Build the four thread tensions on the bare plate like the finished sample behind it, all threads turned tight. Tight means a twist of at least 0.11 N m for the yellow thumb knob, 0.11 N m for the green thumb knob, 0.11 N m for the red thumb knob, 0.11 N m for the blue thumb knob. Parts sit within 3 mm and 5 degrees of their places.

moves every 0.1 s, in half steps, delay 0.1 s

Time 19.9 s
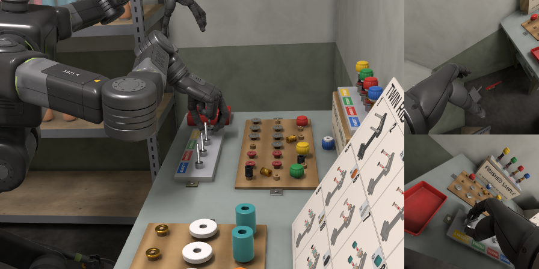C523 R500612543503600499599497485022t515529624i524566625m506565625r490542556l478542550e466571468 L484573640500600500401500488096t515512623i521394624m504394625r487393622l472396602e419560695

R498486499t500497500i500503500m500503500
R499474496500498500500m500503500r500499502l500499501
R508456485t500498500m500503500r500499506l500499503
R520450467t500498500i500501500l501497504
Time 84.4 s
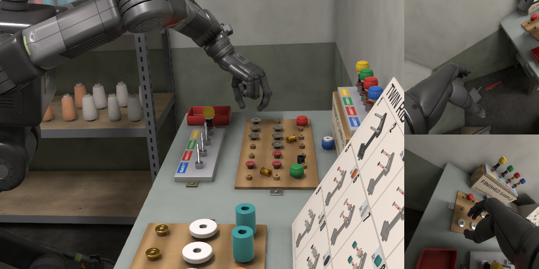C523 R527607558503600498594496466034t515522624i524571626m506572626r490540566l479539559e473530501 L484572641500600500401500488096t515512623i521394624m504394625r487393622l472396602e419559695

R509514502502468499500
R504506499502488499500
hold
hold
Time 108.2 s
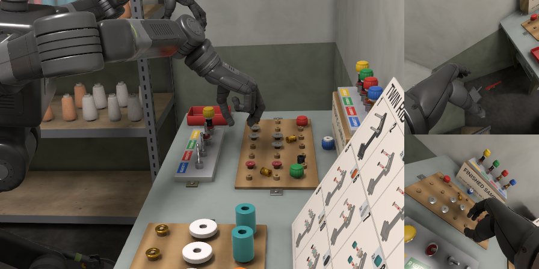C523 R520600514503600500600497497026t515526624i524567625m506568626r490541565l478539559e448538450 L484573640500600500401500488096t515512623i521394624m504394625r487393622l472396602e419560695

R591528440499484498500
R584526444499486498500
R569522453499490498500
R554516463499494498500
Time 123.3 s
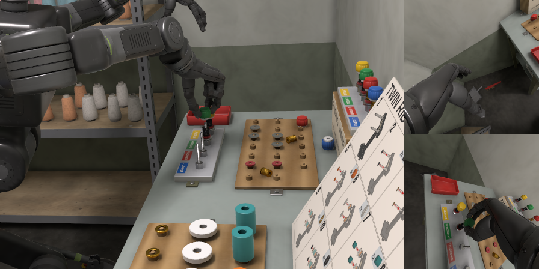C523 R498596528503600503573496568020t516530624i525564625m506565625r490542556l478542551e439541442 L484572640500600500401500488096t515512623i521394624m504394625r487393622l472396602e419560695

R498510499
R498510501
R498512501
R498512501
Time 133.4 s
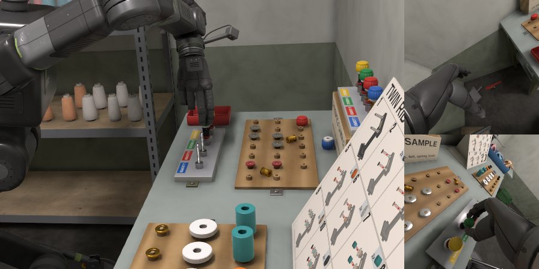C523 R498601528500600496499496400020t515530624i524565626m506565625r490541557l478540553e469526490 L484573641500600500401500488096t515512623i521394624m504394625r487393622l472396602e419560695

R501498498502626499500
R501498496502626499500t501517495r499501499
R499498496502626499500
R499498496502624499500
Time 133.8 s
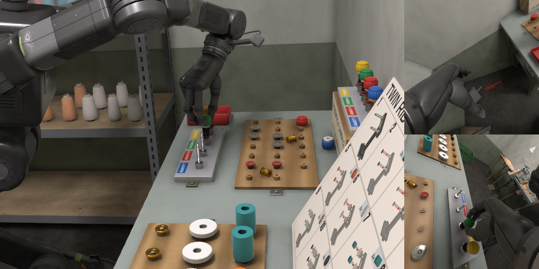C523 R498601528498600497426496433020t515530624i524565626m506565625r490542556l478541551e471530493 L484573640500600500401500488096t515512623i521394624m504394625r487393622l472396602e419560695

R499498496502624499500
R499498496500624500500
R497500497500626500500
R497498497500626500500e453514397
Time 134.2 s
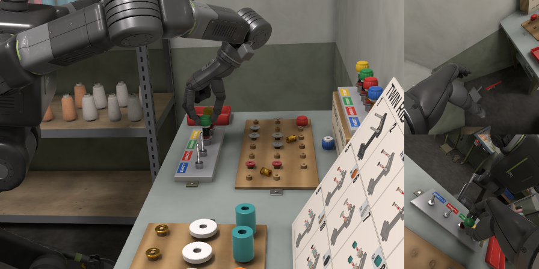C523 R498601528497600500400497509020t515530624i524565626m506565625r489543556l478541551e469534482 L484572640500600500401500488096t515512623i521394624m504394625r487393622l472396602e419559695

R497498497502626499500
R497498497502624499500e429512392
R497498497500626500500e419514394
R495500497500620500500e421518408
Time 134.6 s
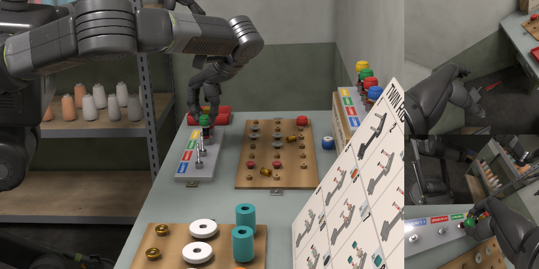C523 R498601528498600503441497580020t515530624i524565626m506565625r489543556l478541551e459535463 L484572640500600500401500488096t515512623i521394624m504394625r487393622l472396602e419560695

R496500499499606498500e431518428
R496498499501580498500
R498498501501542498500
hold
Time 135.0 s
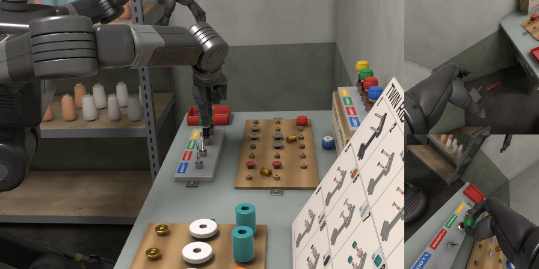C523 R498601528500600503507496600020t514530624i524565626m506565625r489543556l478541551e446538448 L484572640500600500401500488096t515512623i521394624m504394625r487393622l472396602e419560695

hold
hold
Rt501509498i499495499m500496499
R498498499498498501500t499500500i500499500m500499500
Rt500499500i500501500m500501500
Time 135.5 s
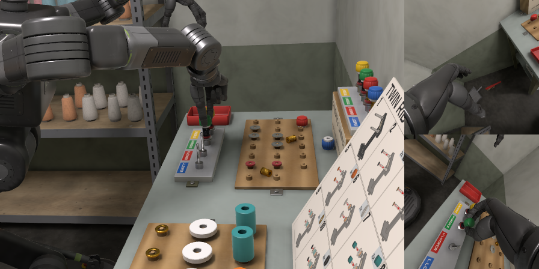C523 R498601528501600504513496599021t514529624i524565626m506565625r489543556l478541551e444538447 L484572640500600500401500488096t515512623i521394624m504394625r487393622l472396602e419560695

R499498498500492500500t500498500i500502500m500502500
R499500498500466500500t500498500i500502500m500502500
R499498498500434500500t500498500i500503500m500503500
R500498500500402500500t500496500i500504500m500504500r500500503l500500502
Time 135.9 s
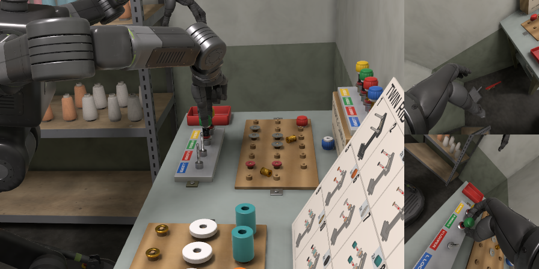C523 R498601527500600503499497600026t514527624i524568626m506568626r489543556l478541551e446539448 L484572640500600500401500488096t515512623i521394624m504394625r487393622l472396602e419560695

R501498502500386500500m500504499r500499504l500499503
R501498502500376500500t501497500i500501499m500502499r500498507l501498506
R499496502500374500500t501499500m501500500
R499496502500374500500m500499500r500501504l500500503
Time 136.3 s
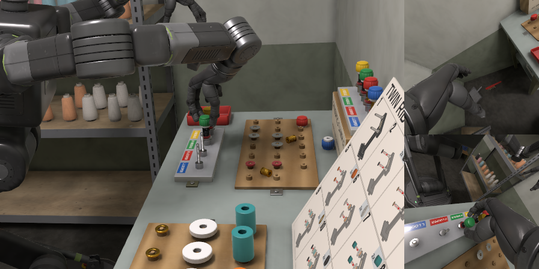C523 R498601527498600503431496572032t515524624i524570625m506571625r490541561l478540555e459542460 L484573640500600500401500488096t515512623i521394624m504394625r487393622l472396602e419560695

R499496502498374499500r500500502l500500502e557494602
R499498502498374499500r500500502
R499498502498376499500l501500502e528466588
R498498501498374499500e515450579
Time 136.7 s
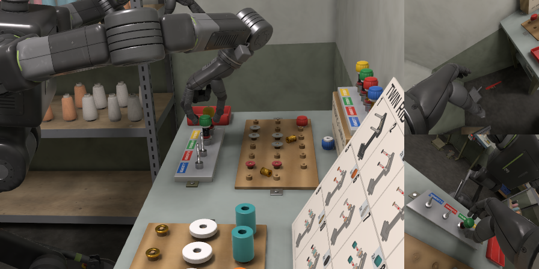C523 R498601528497600501400497497032t515523624i524570625m506571625r490541564l478539558e470542478 L484573640500600500401500488096t515512623i521394624m504394625r487393622l472396602e419560695

R498496501498374499500r500499501l501500501e504436572
R498496501498374501500e496446549
R498498501500374500500
R498498499500374500500e482450509
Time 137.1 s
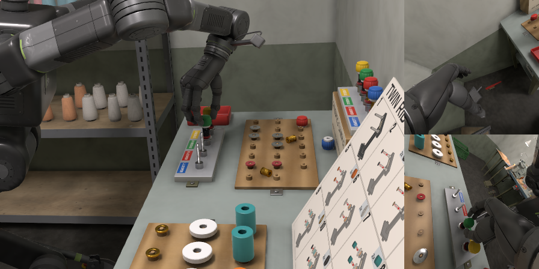C523 R498601528498600497435497424032t515523624i524570625m506571625r490540566l479539559e472532491 L484572641500600500401500488096t515512623i521394624m504394625r487393622l472396602e419560695

R495500497500374500500e476448497
R495498497498374501500
R496498499500376500500
R498498499500376500500
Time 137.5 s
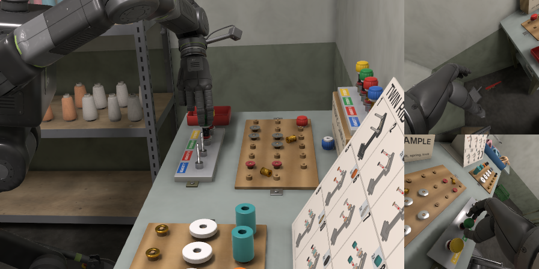C523 R498601528500600496513496401032t515523624i524570625m506571625r490540566l479539559e468524491 L484573641500600500401500488096t515512623i521394624m504394625r487393622l472396602e419560695

R497498497500374500500
R497498497500376500500
R497498497502376499500
R497498497500378500500
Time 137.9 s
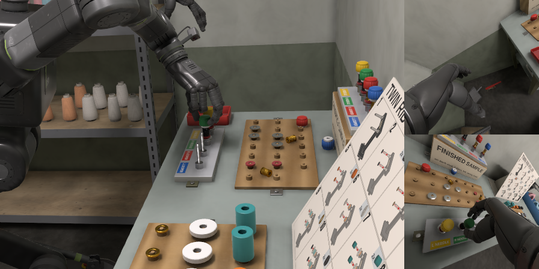C523 R498601528502600498582497443032t515523624i524570625m506571625r490540566l479539559e461522475 L484572640500600500401500488096t515512623i521394624m504394625r487393622l472396602e419560695

R497498497500380500500e428560373
R499498496500386500500
R498500494502396499500
R501500496502404499500
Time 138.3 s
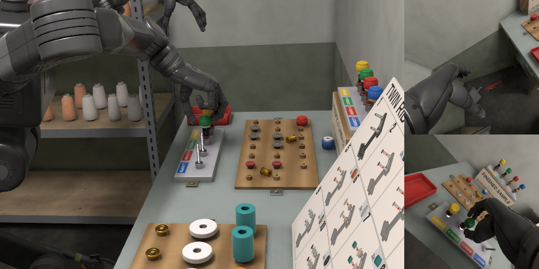C523 R497601528503600500598497518032t515523624i524570625m506571625r490540566l479539559e448532453 L484572640500600500401500488096t515512623i521394624m504394625r487393622l472396602e419560695

R501500496502414499500
R503498497502424499500
R501498498502452499500e490506493
hold
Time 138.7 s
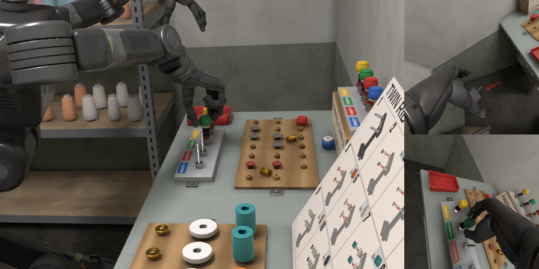C523 R497601528502600502574497567032t515523624i524570625m506571625r490540566l479539559e440539444 L484572640500600500401500488096t515512623i521394624m504394625r487393622l472396602e419560695

R498498501500496500500
hold
hold
R499498498
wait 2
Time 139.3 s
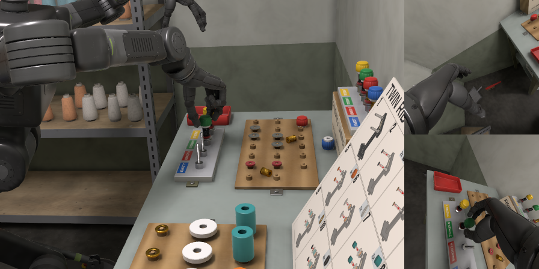C523 R498601528502600503571497570032t515523624i524570625m506571625r490540566l479539559e439538443 L484572640500600500401500488096t515512623i521394624m504394625r487393622l472396602e419560695

Rt500505500i500496500m500495500
R498498501499502498500i500491500m500490500e501510498
Rm500496500e501514496
R498498499500508500500t500504500i499496500m500498500
R496500499501532502500t500504499i499500499m500498499e506516498
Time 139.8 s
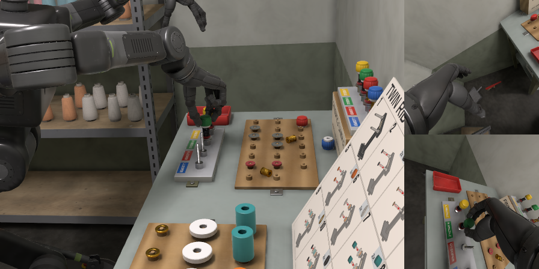C523 R498601528503600502572496570023t515527624i525565626m506565626r490540566l479539559e439540443 L484572640500600500401500488096t515512623i521394624m504394625r487393622l472396602e419560695

R496500499500562500500t501511497i498497498m500495498r500501498l500500498
R496500501500588500500t502516495i498492497m500491496r500500497e536500523
R499498502500602500500t502516495i499491498m500490496l501500497
R499498502500612500500i499490498r500500497
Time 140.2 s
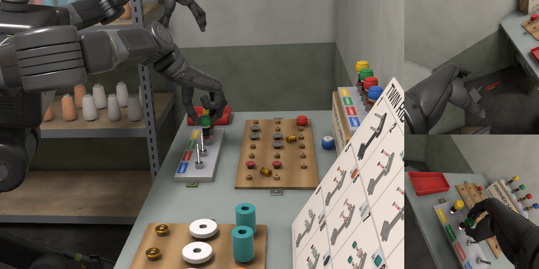C523 R497601528503600501594497534021t515530624i524566625m506565625r490540564l479539558e442541445 L484572640500600500401500488096t515512623i521394624m504394625r487393622l472396602e419560695

R499496502500620500500r500500497l501501498
R499496502500624500500l500500498
R501498502498626501500r500500497l500500498e581468620
R499498502498626501500e567468622
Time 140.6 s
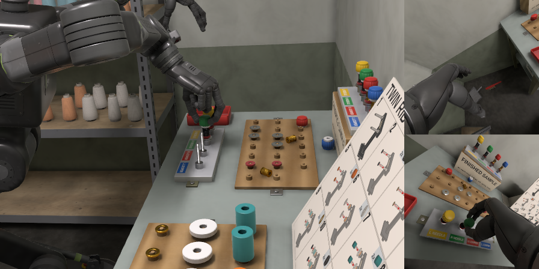C523 R498601528503600500590497457020t514529624i524564625m506564625r490540561l479540555e457536460 L484573640500600500401500488096t515512623i521394624m504394625r487393622l472396602e419560695

R499498502498626501500t503517495r500501497l500501498e547450624
R500498500498626501500e530452610
R500496500500628500500e520460598
R500496500500628500500r500501498l500501498e517484572
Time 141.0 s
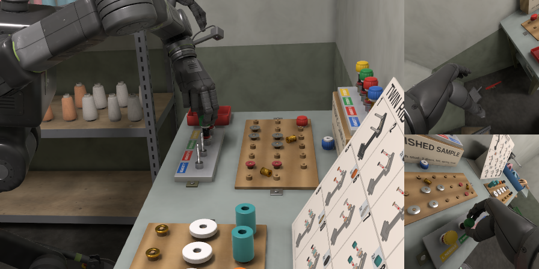C523 R498601528501600496529496404020t514529624i524564625m506564625r490541558l478541553e467528482 L484572640500600500401500488096t515512623i521394624m504394625r487393622l472396602e419560695

R502496499502626499500
R501498498502626499500e517520530
R501498498502624499500
R501496498500624500500r500502499
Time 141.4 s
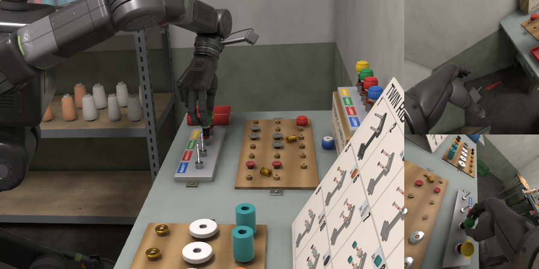C523 R498601528499600497448497415020t514529624i524564625m506565625r490542556l478541551e470528493 L484573640500600500401500488096t515512623i521394624m504394625r487393622l472396602e419559695

R501496496502624499500
R499498496502626499500
R499496496502626499500
R499496496502626499500
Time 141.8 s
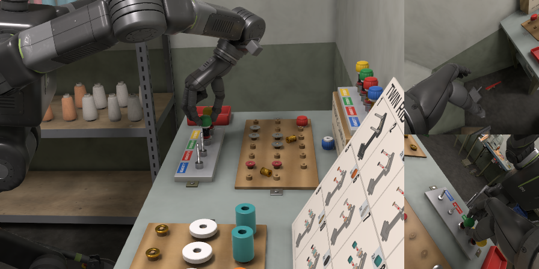C523 R498601528497600499402497481020t515529624i524565625m506565625r490543556l478542551e471532489 L484572640500600500401500488096t515512623i521394624m504394625r487393622l472396602e419560695

R498496494502624499500
R496496495502626499500e454520393
R497496497500626500500
R497496497500626500500
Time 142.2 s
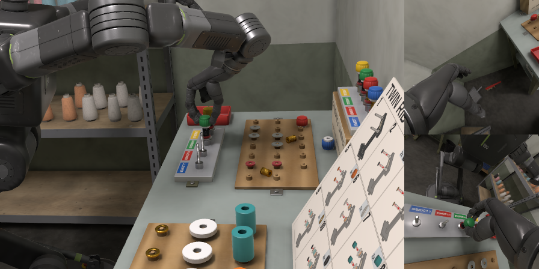C523 R498601528497600502420497560020t515529624i524564625m506565625r490543556l478542551e465535472 L484573640500600500401500488096t515512623i521394624m504394625r487393622l472396602e419560695

R497496497499626498500e421508400
R495496497501618498500e422516410
R495496497501604498500e428520425
R496496499501574498500e451516452
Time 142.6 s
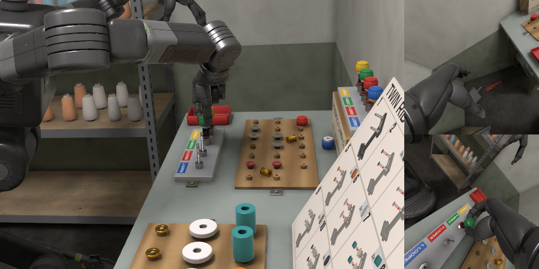C523 R498601528499600503488497599020t515529624i524565625m506565625r490543556l478542551e451537453 L484572640500600500401500488096t515512623i521394624m504394625r487393622l472396602e419560695

R496496499501538498500
hold
R498496501
Rt504516495
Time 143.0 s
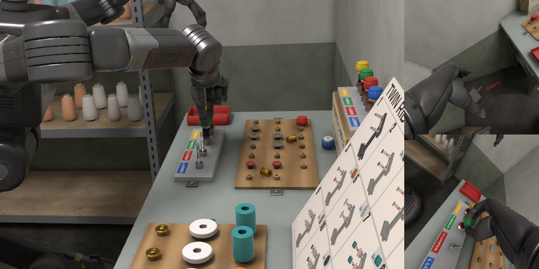C523 R498601528500600504513496599020t514530624i524565625m506565625r490543556l478542551e445539447 L484572640500600500401500488096t515512623i521394624m504394625r487393622l472396602e419560695

Rt503511497i499494498m500494498
R498496499499498498500t501503499i500498499m500498499
Rt499500500i500501500m500501500
R498496499500496500500t499499500i500501500m500501500
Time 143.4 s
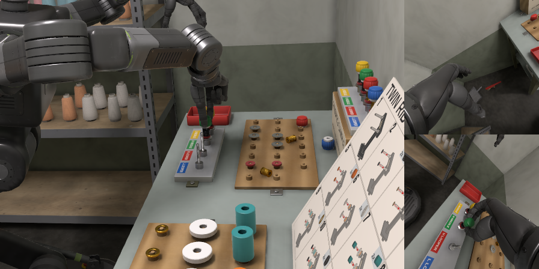C523 R498601528501600504513496599022t515529624i525565625m506566625r490543556l478542551e445539447 L484572640500600500401500488096t515512623i521394624m504394625r487393622l472396602e419560695

R498496499500490500500t500498500i500502500m500502500
R498498499500462500500t500498500i500502500m500502500
R500498500500432500500t500497500i500503500m500503500
R500498500500402500500m500503499
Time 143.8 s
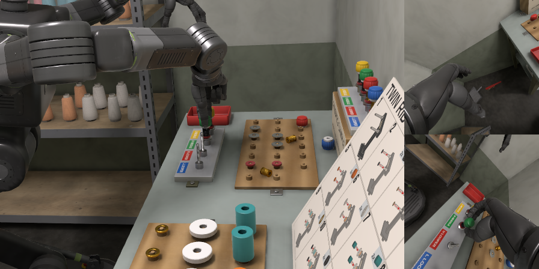C523 R498601527500600503497497600027t514527624i525568625m506568626r490543556l478542551e446540448 L484572640500600500401500488096t515512623i521394624m504394625r487393622l472396602e419560695

R501498502500384500500m500501500
R501496502500376500500t500498500i499501500r500498504l500499504
R501496502500376500500l500499503e575498601
R499496502498376501500t501499500r500498507l501498506
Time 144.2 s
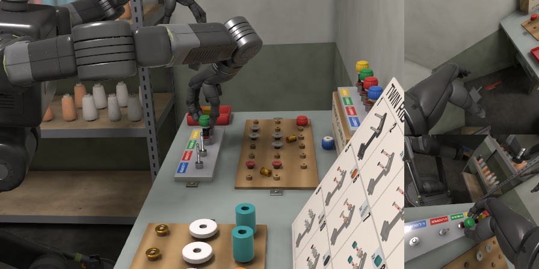C523 R498601527498600503429496571031t514524624i524570625m506570625r490542557l478541553e460543461 L484573640500600500401500488096t515512623i521394624m504394625r487393622l472396602e419560695

R499498502498374499500l500500503
R499498502498374499500r500500503l500500503e541490592
R499498502498374499500r500500502l500500502e528468588
R498498501498374499500r500500502e515448581
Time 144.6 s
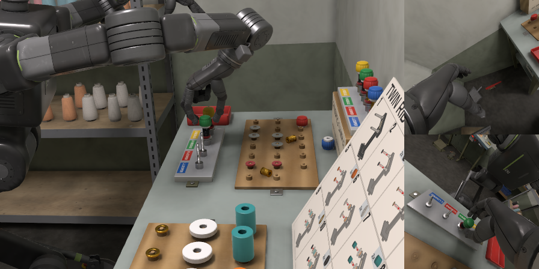C523 R498601528497600501400497495031t515524624i524570625m506570625r490541563l478540557e470542479 L484573640500600500401500488096t515512623i521394624m504394625r487393622l472396602e419560695

R498496501498376499500e503440568
R498498499500374500500r500500502l501500501e497450547
R498496501500374500500e487448527
R498500499500374500500r500499501e481446512
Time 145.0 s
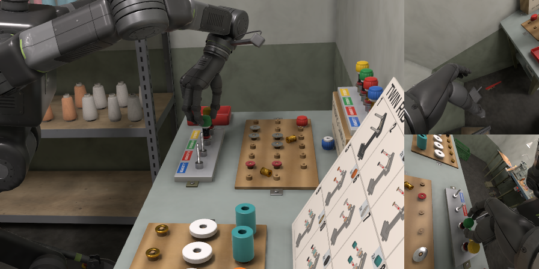C523 R498601528498600498437497423031t515524624i524570625m506570625r490541565l479540559e471532491 L484572641500600500401500488096t515512623i521394624m504394625r487393622l472396602e419559695

R497498497499374498500l500499501
R495496497500376500500
R496498499500376500500
R498498499500374500500
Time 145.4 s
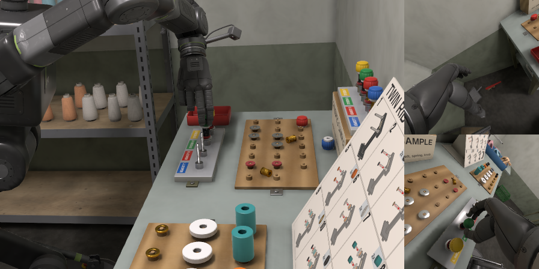C523 R498601528500600497515497401031t515524624i524570625m506570625r490540566l479539560e467524490 L484573641500600500401500488096t515512623i521394624m504394625r487393622l472396602e419559695

R497498497500374500500
R497498497500376500500
R497498497499378498500
R497498497499378498500
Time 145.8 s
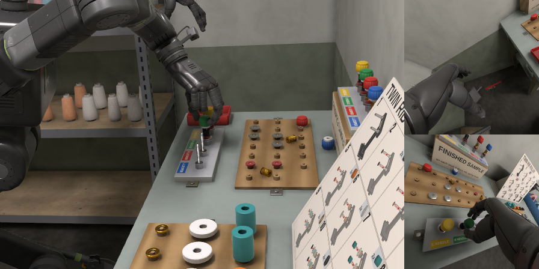C523 R498601528502600498583497445031t515524624i524570625m506570625r490540566l479539560e461523474 L484573640500600500401500488096t515512623i521394624m504394625r487393622l472396602e419560695

R497500497500380500500e429564377
R498500494500386500500
R498500494502396499500
R501498496502406499500
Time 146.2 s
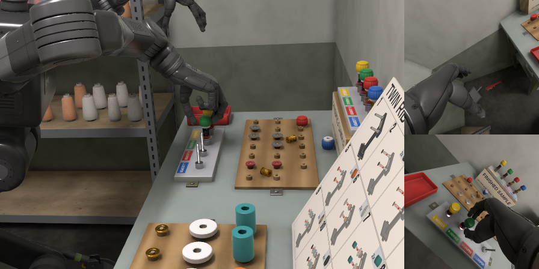C523 R497601528503600500598497520031t515524624i524570625m506570625r490540566l479539560e448533452 L484573640500600500401500488096t515512623i521394624m504394625r487393622l472396602e419560695

R501498498502414499500
R503498497502426499500e478516481
R501498498502452499500
hold
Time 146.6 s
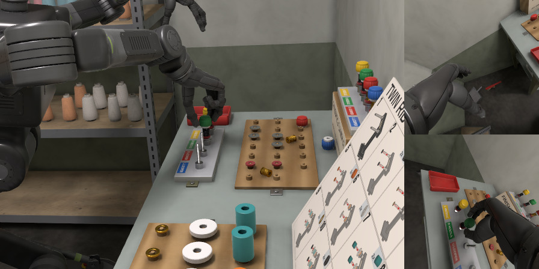C523 R498601528503600502574497567031t515524624i524570625m506570625r490540566l479539560e440539444 L484572640500600500401500488096t515512623i521394624m504394625r487393622l472396602e419560695

hold
hold
Rt500502501i500496500m500496500
R498498499500502500500t500508501i500495500m500495500
R498498499500504500500t500504500i500495500m500495500e502510499
